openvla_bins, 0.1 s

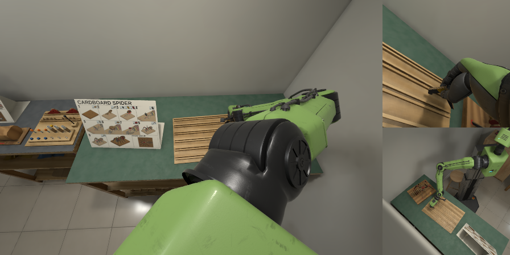R 239 -53 890, 13 47 87, 3 -88 47, 2, tips 15 37 124, 24 54 126, 7 54 125, -10 43 56. Base. Head -52 58. Camera 831, 0 -53 -85

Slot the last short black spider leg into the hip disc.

128 120 128 135 135 139 0 128 128 128 128 128 128 128 128 128 128 128 128 128 128 128 128 128
